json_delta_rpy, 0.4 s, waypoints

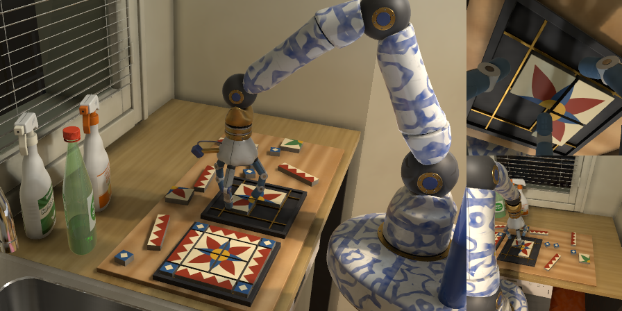R 443 134 57, 0 -1 -100, 24 -97 1, 73, tips 0 -44 146, 39 22 147, -38 23 147. Base. Camera -154 1077 725, 48 -75 -45, -83 -56 4

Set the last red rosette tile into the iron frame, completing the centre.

{"arm": {"position": {"x": 117.4, "y": 30.3, "z": -0.4}, "rotation": {"roll": 0.0, "pitch": -0.1, "yaw": 6.4}, "thumb": {"thumb_x": 0.0, "thumb_y": -0.2, "thumb_z": 0.0}, "index": {"index_x": -0.1, "index_y": 0.1, "index_z": 0.0}, "middle": {"middle_x": 0.0, "middle_y": 0.0, "middle_z": -0.3}}, "base": {"forward": 0.0, "left": 0.1, "turn_left": 0.0}}
